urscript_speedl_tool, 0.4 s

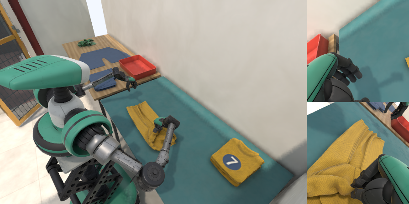R 14 862 689, -4 100 6, -54 -8 84, 0, tips 13 41 125, 21 50 125, 1 50 126, -13 47 122, -27 49 109. L -195 810 1088, 0 100 0, -72 0 -69, 39, tips 15 -20 124, 21 -73 125, 4 -74 125, -13 -74 122, -27 -76 109. Base. Camera 1717, -1 66 75, 100 2 0

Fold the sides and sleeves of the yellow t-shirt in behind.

speedl(in_tool([-0.028, -0.041, -0.005, -0.45, 0.01, 0.00]), a=5) # right
rq_move(255) # right
set_thumb([0.000, 0.000, 0.000]) # right
set_index([0.000, 0.000, 0.000]) # right
set_middle([0.000, 0.000, 0.000]) # right
set_ring([0.000, 0.000, 0.000]) # right
set_little([0.000, 0.000, 0.000]) # right
speedl(in_tool([0.000, 0.000, 0.000, 0.00, 0.00, 0.00]), a=5) # left
rq_move(151) # left
set_thumb([0.000, 0.000, 0.000]) # left
set_index([0.000, 0.000, 0.000]) # left
set_middle([0.000, 0.000, 0.000]) # left
set_ring([0.000, 0.000, 0.000]) # left
set_little([0.000, 0.000, 0.000]) # left
set_base([0.000, 0.000, 0.000])
